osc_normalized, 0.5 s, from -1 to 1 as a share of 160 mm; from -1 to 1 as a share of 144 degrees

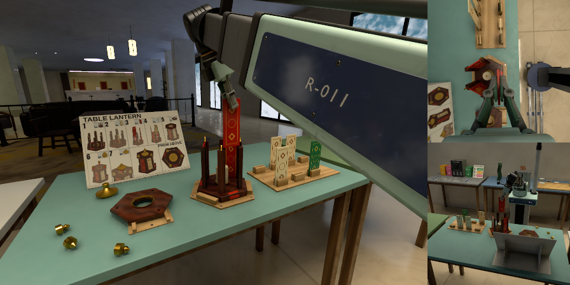R 626 -105 321, 0 -42 -91, -100 0 0, 3. Camera 102 209 365, 87 -42 -26, -43 -90 -2

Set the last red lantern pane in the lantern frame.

[0.001, 0.001, -0.061, 0.000, 0.000, 0.000, 1.00]
